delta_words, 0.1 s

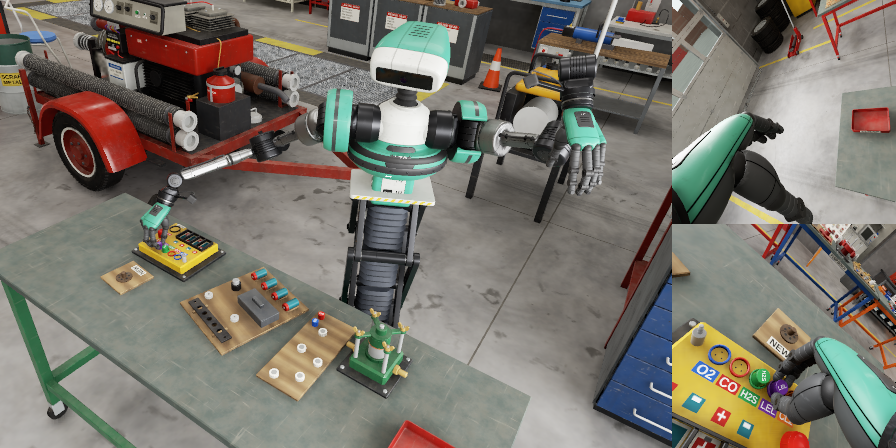R -528 1038 1384, 0 100 0, -55 0 -84, 12, tips 14 33 124, 24 61 126, 6 61 125, -10 43 56, -22 41 51. L 514 460 936, 0 100 0, -7 0 100, 96, tips 15 12 123, 21 -106 124, 4 -106 125, -13 -107 122, -28 -104 102. Base. Camera 1103, 4 55 83, 100 -7 0

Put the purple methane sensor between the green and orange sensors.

R away 1 tipaway 0 open 1t500499500i500501500m500501500r500499500l500500500 L left 1 near 1 B500500500
